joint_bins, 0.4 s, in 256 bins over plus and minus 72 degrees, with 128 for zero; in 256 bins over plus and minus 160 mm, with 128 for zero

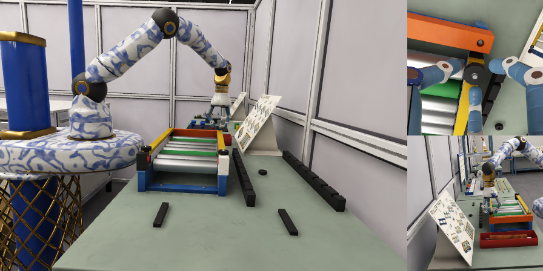R joints -1 44 43 86 -32 62 68, 521 250 122, 0 1 -100, 95 -30 0, 39, tips 0 -28 146, 24 14 146, -24 14 147. Torso joints 569. Base. Camera 487 -838 286, -3 98 -19, 100 4 4

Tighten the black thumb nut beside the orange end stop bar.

138 135 146 129 113 134 47 71 128 128 128 128 128 128 128 128 128 128 128 128 128
